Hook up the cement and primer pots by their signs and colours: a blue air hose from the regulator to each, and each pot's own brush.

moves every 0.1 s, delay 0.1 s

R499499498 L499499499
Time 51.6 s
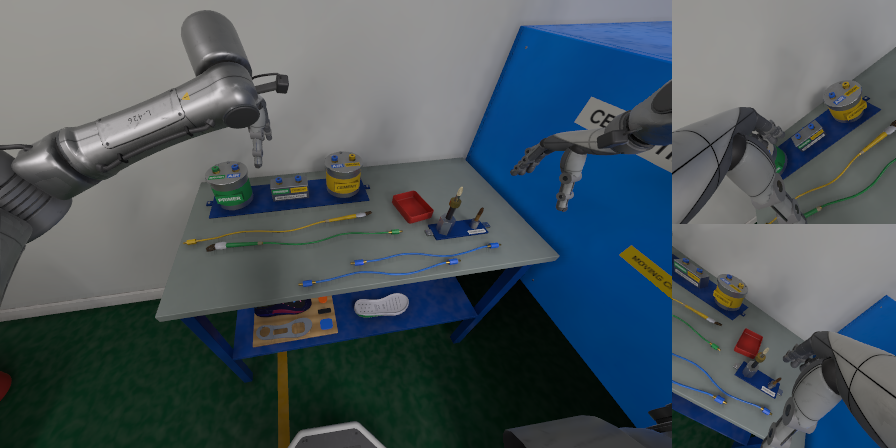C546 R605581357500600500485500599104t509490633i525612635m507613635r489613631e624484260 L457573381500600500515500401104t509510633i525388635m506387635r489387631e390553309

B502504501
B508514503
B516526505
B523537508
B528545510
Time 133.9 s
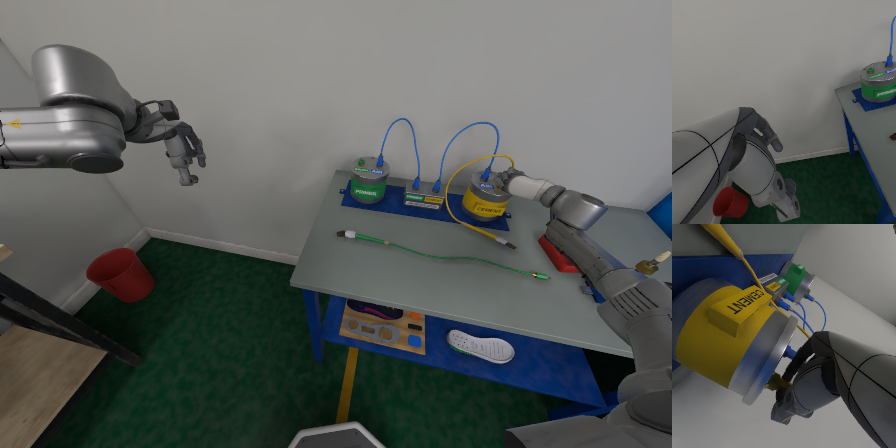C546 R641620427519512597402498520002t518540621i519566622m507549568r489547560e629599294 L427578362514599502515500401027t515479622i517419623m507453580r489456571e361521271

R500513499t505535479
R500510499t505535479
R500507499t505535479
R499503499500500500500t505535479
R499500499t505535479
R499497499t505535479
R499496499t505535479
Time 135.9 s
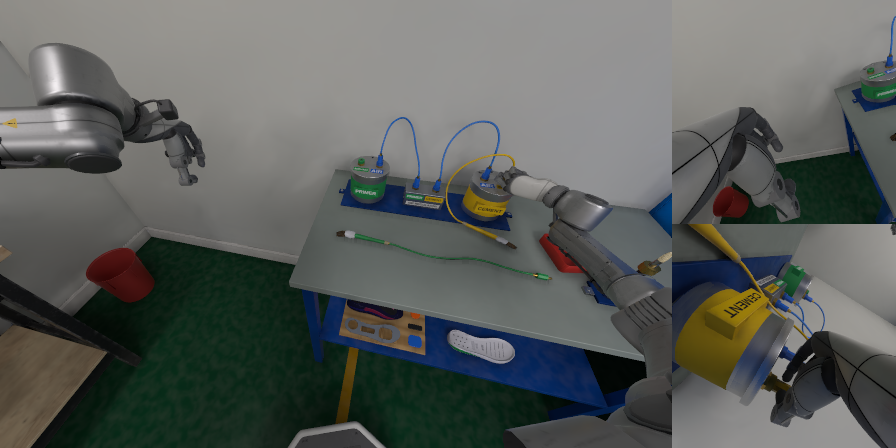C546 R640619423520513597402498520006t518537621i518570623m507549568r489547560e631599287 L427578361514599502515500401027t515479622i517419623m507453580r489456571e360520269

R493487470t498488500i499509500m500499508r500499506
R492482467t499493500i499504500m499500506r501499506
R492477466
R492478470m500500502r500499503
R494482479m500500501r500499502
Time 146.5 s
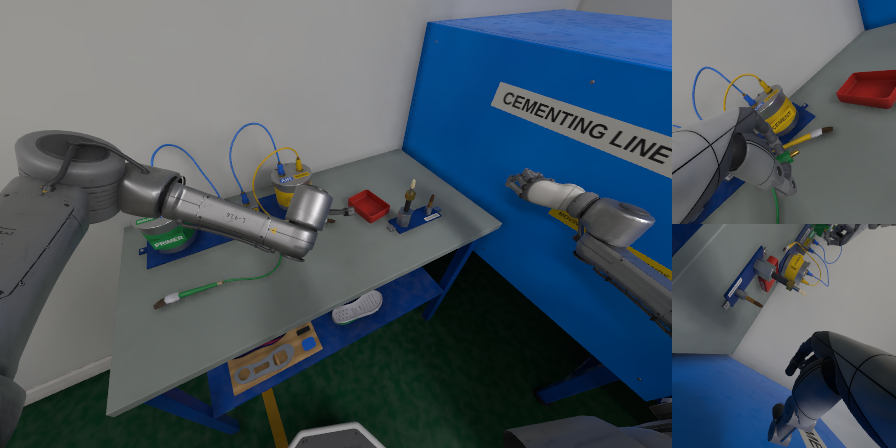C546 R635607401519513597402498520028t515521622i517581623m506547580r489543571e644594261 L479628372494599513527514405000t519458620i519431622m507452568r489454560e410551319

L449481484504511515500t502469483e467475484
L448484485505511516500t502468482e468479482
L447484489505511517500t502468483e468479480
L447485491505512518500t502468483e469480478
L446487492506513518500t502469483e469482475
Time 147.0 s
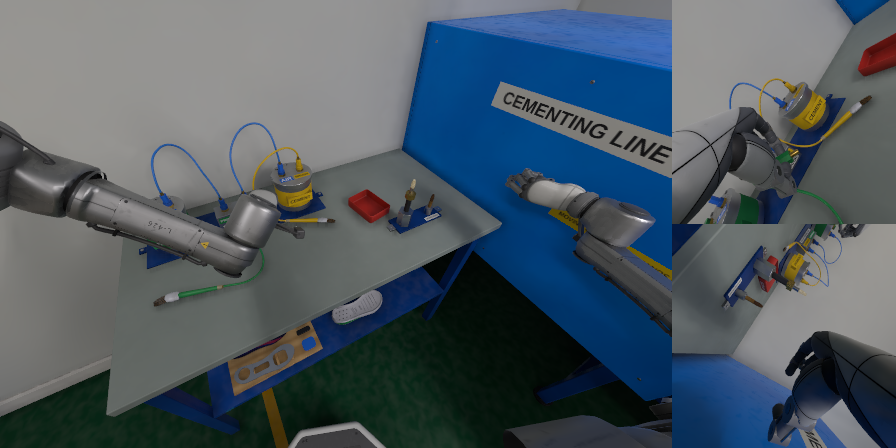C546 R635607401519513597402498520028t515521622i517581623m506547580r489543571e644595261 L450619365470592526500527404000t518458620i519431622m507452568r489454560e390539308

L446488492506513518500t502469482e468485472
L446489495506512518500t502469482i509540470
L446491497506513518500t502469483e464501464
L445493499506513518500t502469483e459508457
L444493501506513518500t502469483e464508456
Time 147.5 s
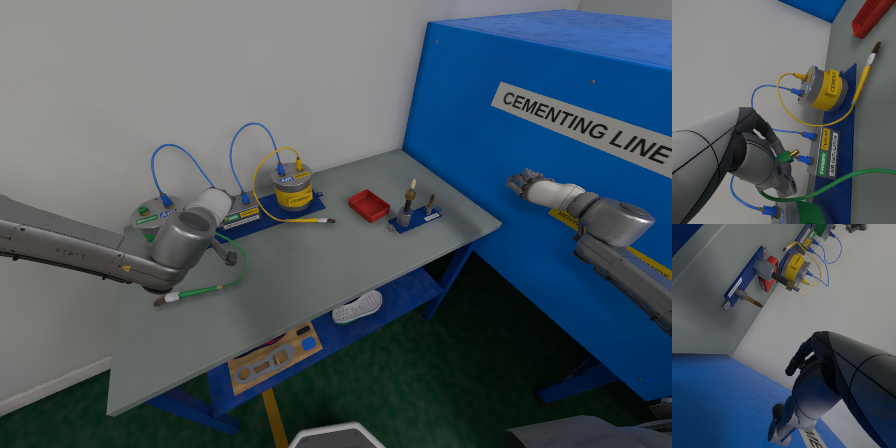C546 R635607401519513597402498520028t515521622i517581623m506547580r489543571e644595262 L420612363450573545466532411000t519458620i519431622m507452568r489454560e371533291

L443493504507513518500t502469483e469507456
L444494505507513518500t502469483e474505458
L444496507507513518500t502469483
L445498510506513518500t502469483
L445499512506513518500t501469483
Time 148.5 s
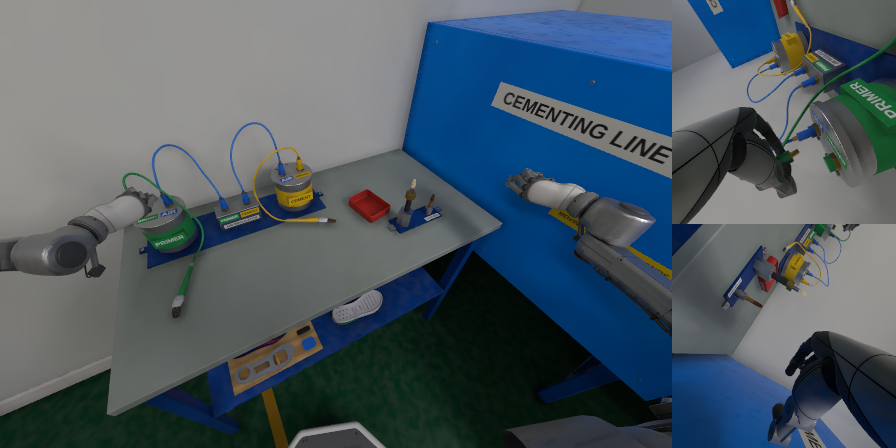C546 R635607401519513597402498520028t515521622i517581623m506547580r489543571e645595262 L364609376448522582417507445000t519458620i519431622m507452568r489454560e353537260

L488506516502505507500t501469483
L494503510502503504500t501469483
L499501503501501502500t501469484
L500500499500500501500t501469484
Lt501469484
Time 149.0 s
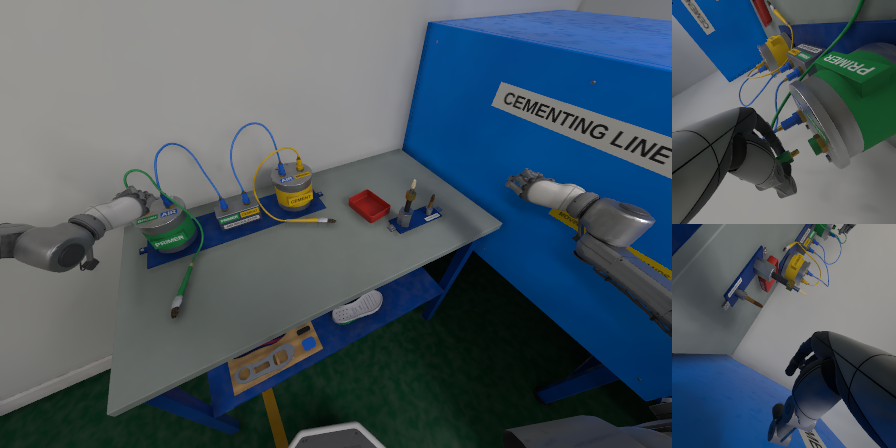C546 R635607401519513597402498520028t515521622i517581623m506547580r489543571e645595262 L359612382452514587412500452000t518458620i519431622m507452568r489454560e355540267

Lt501469483
Lt501469483
Lt501469483
L501499500t501469484
Lt500469484i509540470
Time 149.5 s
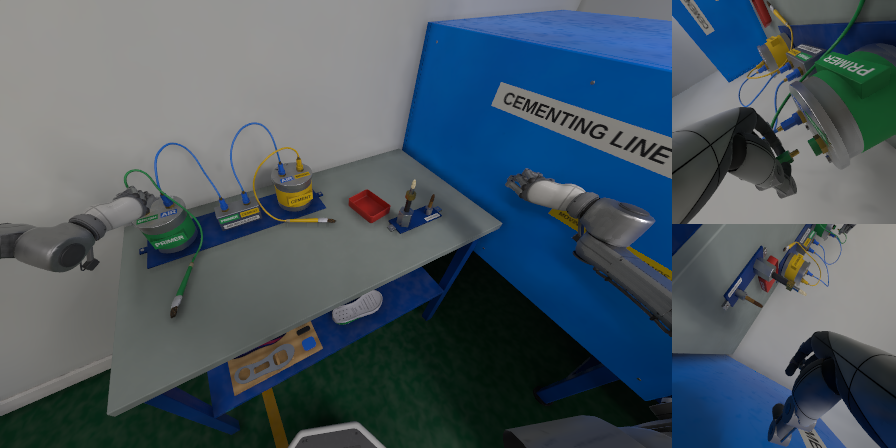C546 R635607401519513597402498520028t515521622i517581623m506547580r489543571e645595262 L359612382452514587412500452000t518458620i519431622m507452568r489454560e355540267

Lt500469484
Lt500469483
Lt500469483
Lt500469483
L499501499t500469484
L498504499500500501500t500469484
L497507499501500502500t500469484i509540469
L497508500501500502500t500469483
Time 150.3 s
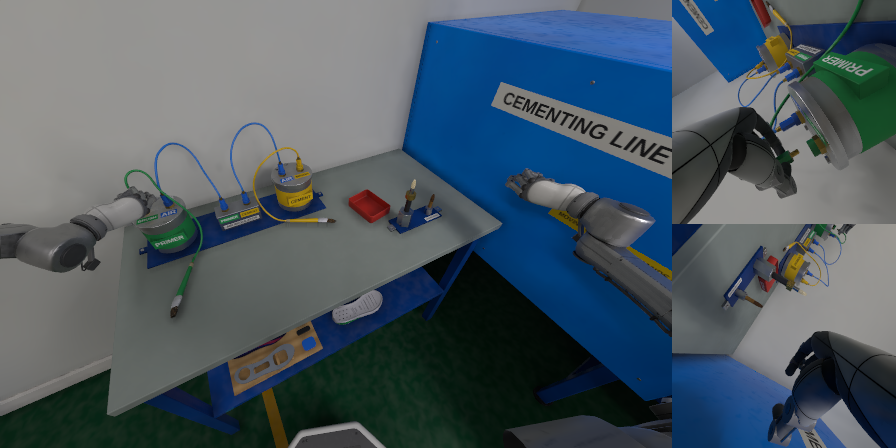C546 R635607401519513597402498520028t515521622i517581623m506547580r489543571e645595262 L359613382452514587412499452000t518458620i519431622m507452568r489454560e355541267

L497507500t500469483
L499506499500500501500t500469484
L500505498t500469484
L500503499t500469484
L500502499t500469484
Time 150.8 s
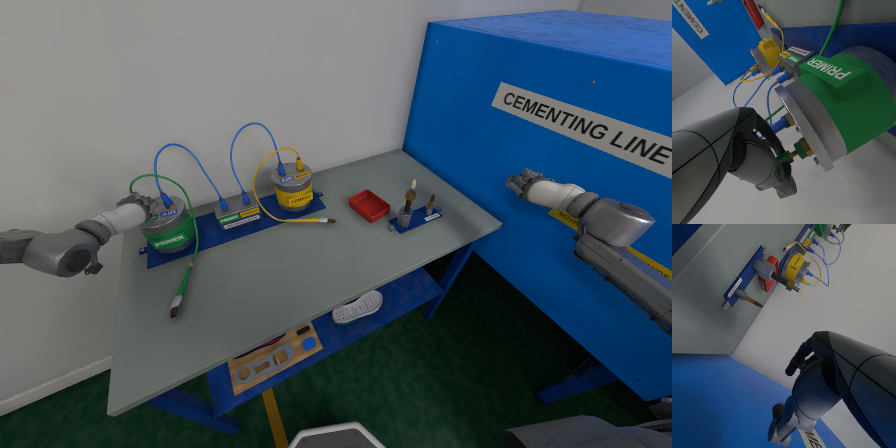C546 R635607401519513597402498520028t515521622i517581623m506547580r489543571e645595262 L358617383452512587412497452000t518458620i519431622m507452568r489454560e356544269

Lt500469484
Lt500469484
Lt500469484
Lt500469484
Lt499469484
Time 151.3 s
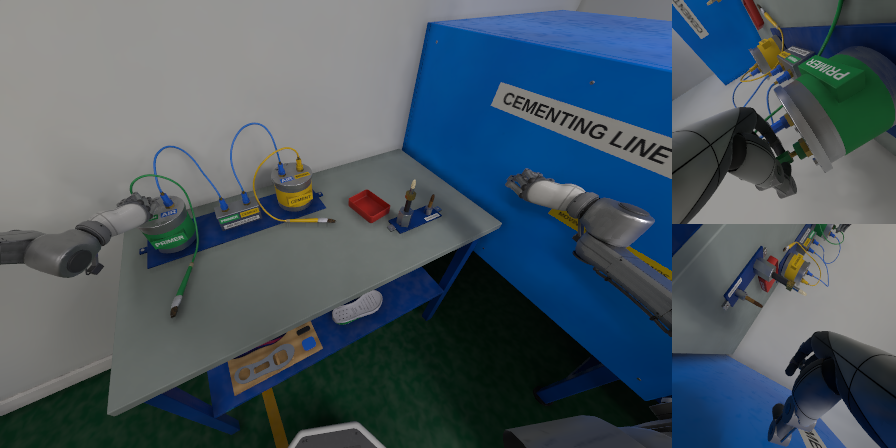C546 R635607401519513597402498520028t515521622i517581623m506547580r489543571e644595262 L358617383452512587412497452000t518458620i519431622m507452568r489454560e356544269

L500502499t499469484
L500505499t499469484
L500507498t499469484
L500510498t499469484
L500511499t499469484
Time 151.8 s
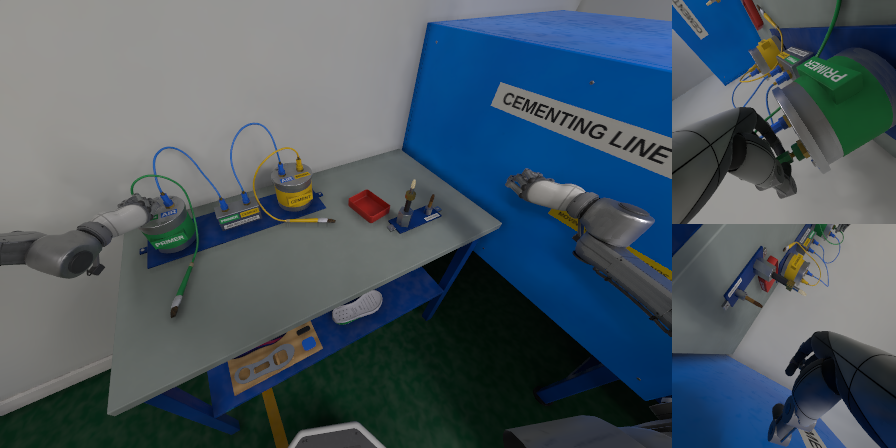C546 R635607401519513597402498520028t515521622i517581623m506547580r489543571e644595262 L358618383452512587412497452000t518458620i519431622m507452568r489454560e356545270

L499514498t499469484
L499516498t505466480i509538475
L499516499t505466480
L500515498t504466480
Lt504466480
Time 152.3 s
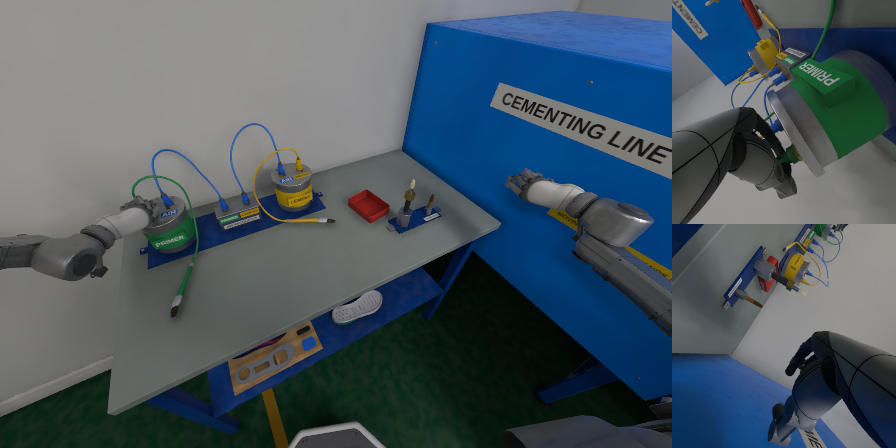C546 R635607401519513597402498520028t515521622i517581623m506547580r489543571e644595263 L357620384452511587412498452000t518458620i518432622m507452568r489454560e356548272

Lt504466480
Lt504466480
Lt504466480
L500513498t504466480
L500511498t504466480
L500507499t504466480
L500503499t504466480i509539474
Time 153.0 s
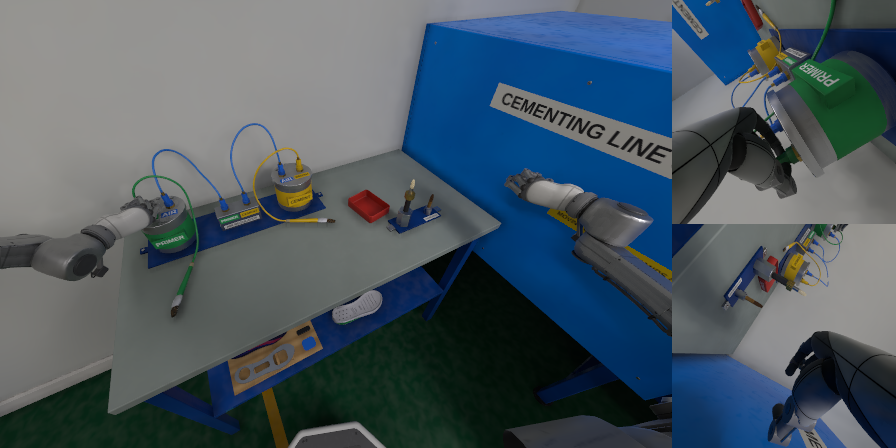C546 R635607402519513597402498520028t515521622i517581623m506547580r489543571e644595264 L357620384452512587412498452000t518458620i518431622m507452568r489454560e356548272

L500500499t504466480
L500498499t504466480
L500497499t504466480
Lt504467480e502498504
L501497499t504467480
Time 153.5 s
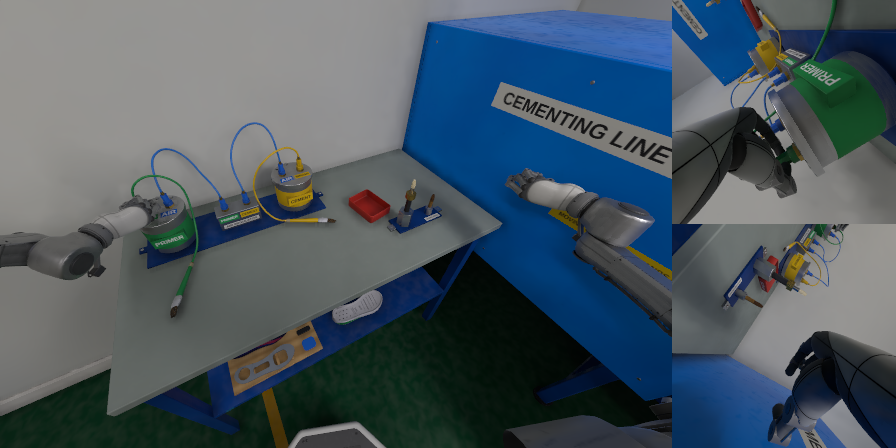C546 R635607401519513597402498520028t515521622i517581623m506547580r489543571e645595262 L358619383452513587412497452000t518458620i518431622m507452568r489454560e356546270

Lt504467480
Lt504467480
Lt501482492i504523490
L501499499t500501500i500501500
L500500499i499500500
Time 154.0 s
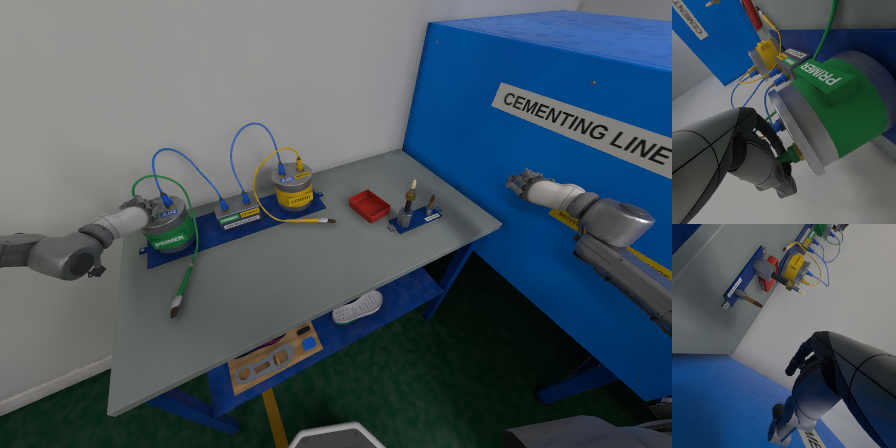C546 R635607401519513597402498520028t515521622i517581623m506547580r489543571e645595262 L358619382452512587412498452001t518458621i521431623m507452568r489454560e356545270

Li497499499
L501500497t500499499
L503499493t500500499i499500499
L505498488t499504500i499496500m500500501r500500501
L508497483t498514501i499491500m500501506r500502505
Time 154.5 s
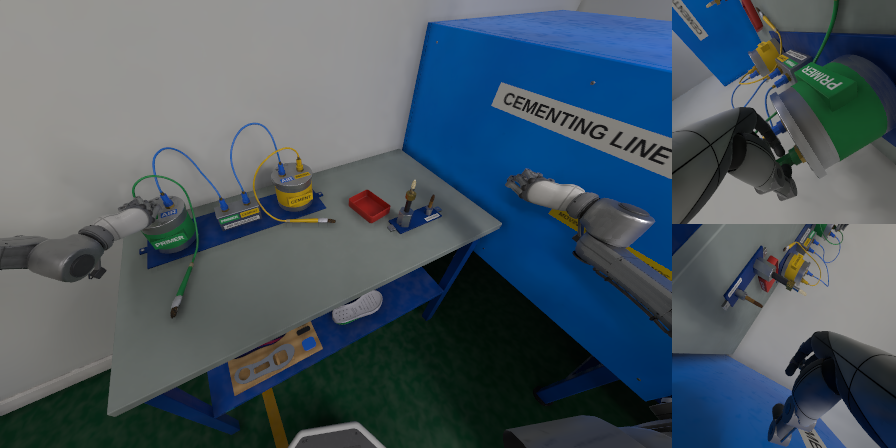C546 R635607401519513597402498520028t515521622i517581623m506547580r489543571e645595261 L359619381452512587412497452004t518460620i518429622m507452568r489454560e356545269

L511494478t497517502i498489502m500502508r500501506
L513489473t498513501m500501508r500501506
L515483469i500497500m500500506r500501506
L517476465t499503500i500500499e492480471
L516474460i500502499m500500502e493480468
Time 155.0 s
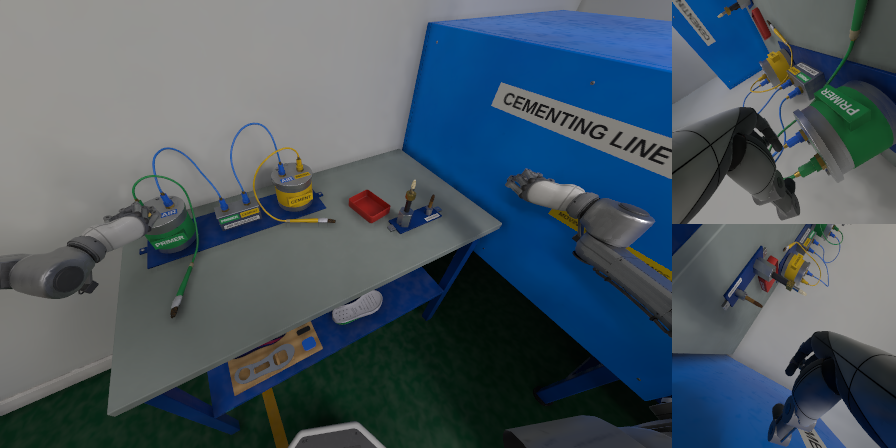C546 R635607401519513597402498520028t515521622i517581623m506547580r489543571e645595262 L366613367451513586413497451026t515478622i516418624m507453578r489456569e352541258

L513477455m500500501r500500501
L509481454i500501500m500500501
L507485455
L505490461
L503494473
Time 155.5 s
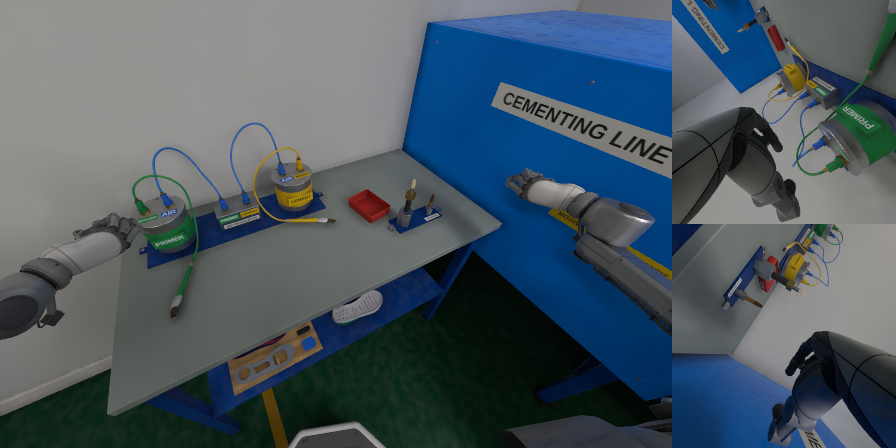C546 R635607401519513597402498520028t515521622i517581623m506547580r489543571e645595262 L372603344451513586413497451027t515479622i517419623m507453580r489456571e349531237

L501496485
L500498494
hold
hold
hold
hold
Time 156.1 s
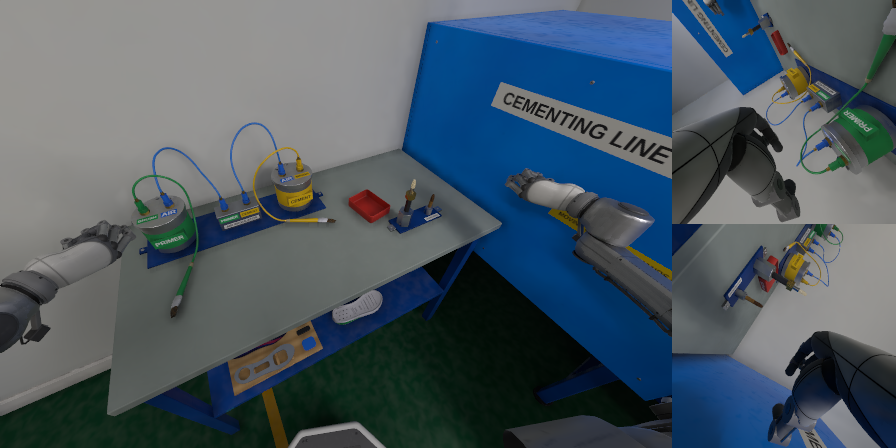C546 R635607401519513597402498520028t515521622i517581623m506547580r489543571e645595262 L373601339452512587412497452027t515479622i517419623m507453580r489456571e349530230

hold
L499500498
hold
hold
hold
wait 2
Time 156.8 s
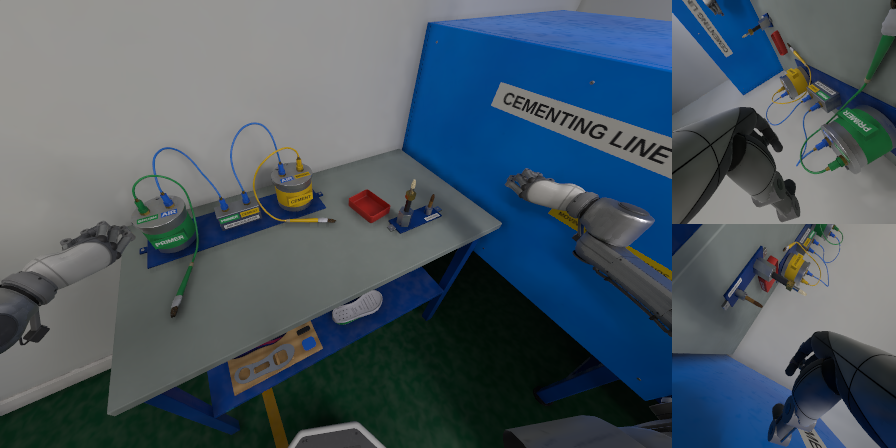C546 R635607401519513597402498520028t515521622i517581623m506547580r489543571e645595262 L373601339452512587412497452027t515479622i517419623m507453580r489456571e349530230

hold
hold
hold
hold
hold
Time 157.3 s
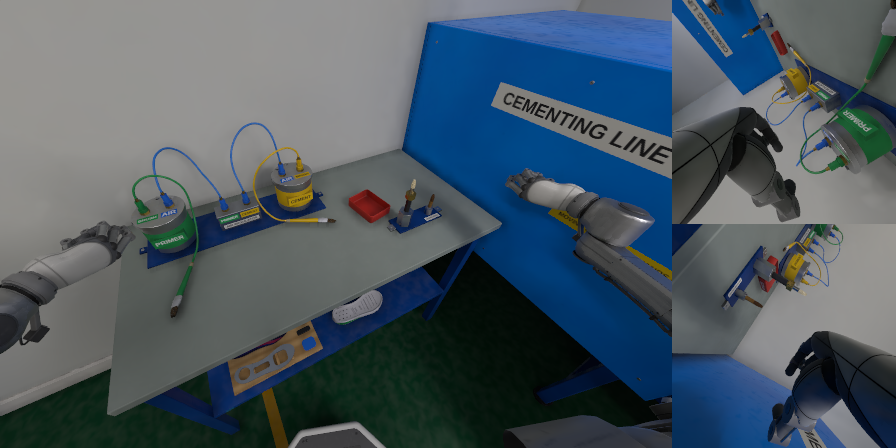C546 R635607401519513597402498520028t515521622i517581623m506547580r489543571e645595262 L373601339452512587412497452027t515479622i517419623m507453580r489456571e349530230

done
